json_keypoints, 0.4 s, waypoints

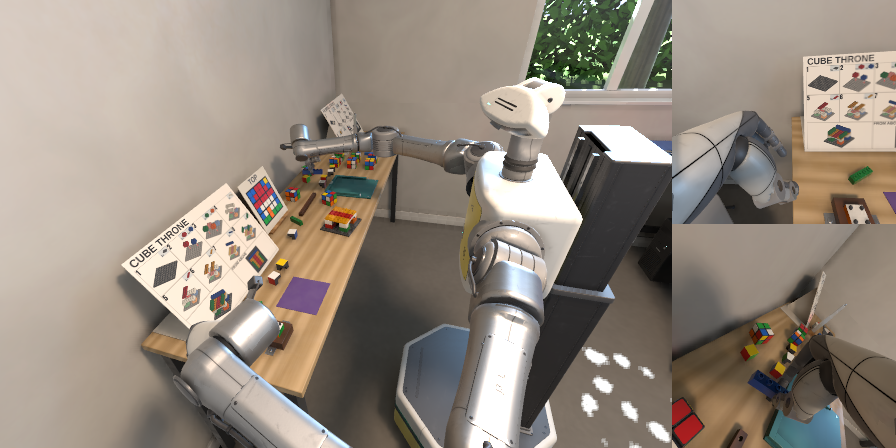R 782 -492 118, -8 -6 -100, 14 -99 5, 2, tips 16 37 133, 18 61 135, 7 48 68, -11 46 60. L 599 432 162, 16 -47 -87, -94 -34 1, 25, tips 14 -22 134, 16 -79 136, 7 -47 80, -11 -43 71. Base. Camera 222 724 711, 29 -77 -56, -95 -31 -7
{"right": {"points": [791.2, -485.3, 237.4, 780.4, -481.3, 117.4, 783.4, -503.1, 118.5], "thumb": [16.3, 36.5, 133.3], "index": [17.8, 61.2, 134.8], "middle": [6.7, 48.5, 67.7], "ring": [-11.0, 46.5, 60.0]}, "left": {"points": [580.1, 488.1, 266.6, 578.1, 424.2, 162.6, 620.6, 439.5, 162.2], "thumb": [13.9, -21.9, 133.9], "index": [16.0, -79.2, 135.6], "middle": [7.1, -47.2, 79.5], "ring": [-10.9, -43.1, 71.0]}, "base": [0.0, 0.0, 0.000]}

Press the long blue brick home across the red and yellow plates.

{"right": {"points": [791.3, -486.2, 236.8, 780.6, -483.1, 116.9, 783.3, -502.9, 117.8], "thumb": [22.3, 76.5, 112.3], "index": [26.0, 23.4, 111.8], "middle": [6.6, 48.4, 67.5], "ring": [-10.9, 45.9, 60.3]}, "left": {"points": [580.2, 487.1, 267.2, 578.3, 423.3, 163.1, 620.7, 438.6, 162.7], "thumb": [13.8, -21.3, 133.8], "index": [15.9, -78.9, 135.6], "middle": [7.0, -47.5, 79.3], "ring": [-10.9, -43.1, 71.1]}, "base": [-3.0, 19.4, 0.000]}
